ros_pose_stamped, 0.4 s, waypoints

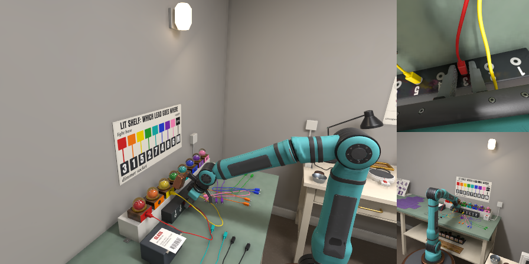R 630 203 35, 47 14 -87, -28 96 0, 23. Camera 5 828 681, 64 -71 -29, -74 -67 1
pose: {position: {x: 0.6295, y: 0.2035, z: 0.0354}, orientation: {x: -0.136, y: 0.958, z: 0.036, w: 0.249}}
gripper: {position: 0.0228}

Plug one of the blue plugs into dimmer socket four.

pose: {position: {x: 0.6026, y: 0.1791, z: 0.0771}, orientation: {x: -0.065, y: 0.965, z: 0.017, w: 0.252}}
